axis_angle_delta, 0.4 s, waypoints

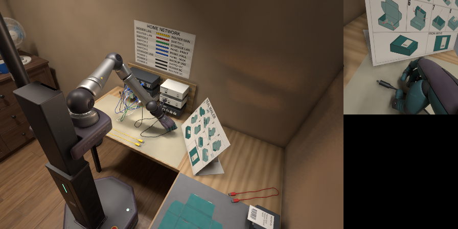R 517 -271 31, 33 -5 -94, -15 -99 0, 10, tips 17 29 106, 18 65 108, 6 43 74, -10 40 66, -22 39 59. Base. Camera -411 -650 997, 71 29 -64, 45 -89 9

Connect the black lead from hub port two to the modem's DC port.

position: 3.2 -0.6 -2.8; rotation: -0.17 -0.96 0.23 2.6; gripper: 1.0; thumb: 0.0 0.0 0.0; index: 0.0 0.0 0.0; middle: 0.0 0.0 0.0; ring: 0.0 0.0 0.0; little: 0.0 0.0 0.0
base: 0.0 0.0 0.0
